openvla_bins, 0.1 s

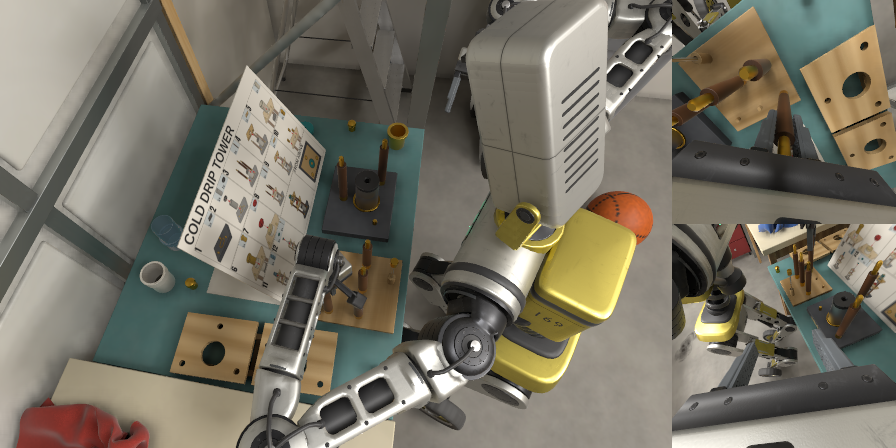R 287 -242 909, -27 94 22, -92 -32 22, 76. L -22 147 872, 4 45 89, -79 56 -25, 21. Base. Camera 971, -5 -45 -89

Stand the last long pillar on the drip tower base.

128 128 128 128 128 128 177 128 126 122 128 128 128 0 128 128 128
